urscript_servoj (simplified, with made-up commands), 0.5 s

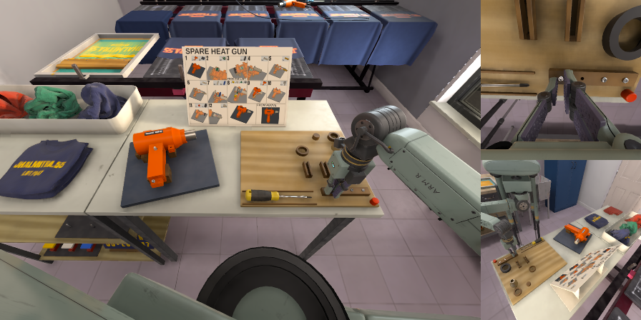R joints 81 93 -82 124 -83 95 21, 601 -132 44, 0 0 -100, 37 -93 0, 9. Torso joints 610. Base. Head 20 50. Camera 228 26 535, 60 22 -77, 34 -94 0
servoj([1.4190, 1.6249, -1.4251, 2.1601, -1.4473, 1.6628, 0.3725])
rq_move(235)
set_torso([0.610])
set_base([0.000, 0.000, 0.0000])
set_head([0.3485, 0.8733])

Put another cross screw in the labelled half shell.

servoj([1.4172, 1.6357, -1.4080, 2.1583, -1.4291, 1.6713, 0.3754])
rq_move(239)
set_base([0.000, 0.000, -0.0001])
